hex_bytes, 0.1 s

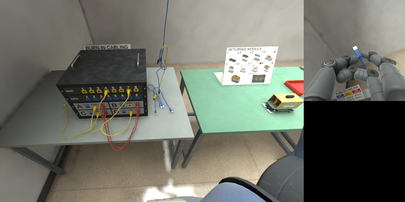R 57 -132 873, -9 16 98, 86 51 -1, 0, tips 0 0 168, 15 26 178, -15 -24 120. Base. Head -14 46. Camera 1571, 0 73 69, 100 0 0

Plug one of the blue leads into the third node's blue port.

8A97927A280880580AFFF800800800800800800800800800800800800800800
